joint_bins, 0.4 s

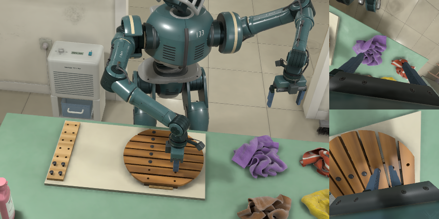R joints 94 20 -108 72 -80 75 -26, 546 -100 838, 0 2 -100, 97 -25 0, 27. L joints -30 129 32 100 122 -80 28, 434 339 1019, 0 0 -100, 0 100 0, 110. Torso joints 324. Base. Camera 1766 -457 2218, -73 18 -66, 18 98 6

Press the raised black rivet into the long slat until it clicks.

143 144 133 147 132 140 129 62 132 126 127 132 127 127 130 255 128 128 128 128
